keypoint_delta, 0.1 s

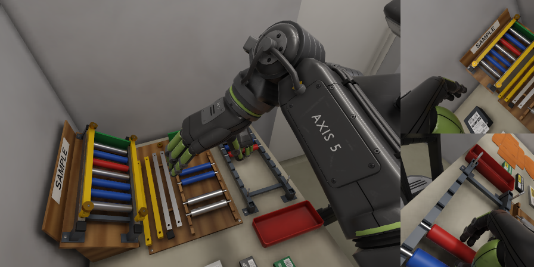R 140 737 645, -4 99 13, 30 14 -94, 29, tips 15 25 124, 24 68 126, 7 69 126, -10 41 62, -22 40 55. L -8 322 266, 0 100 0, 100 0 3, 96, tips 15 12 123, 21 -106 124, 4 -106 125, -13 -107 122, -28 -104 102. Base. Camera 782, -5 70 72, 100 6 0

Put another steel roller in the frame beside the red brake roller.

R496486494499500504501501496t500500500i500500500m500499500r500500503l501500504 L500500500500500500500500500
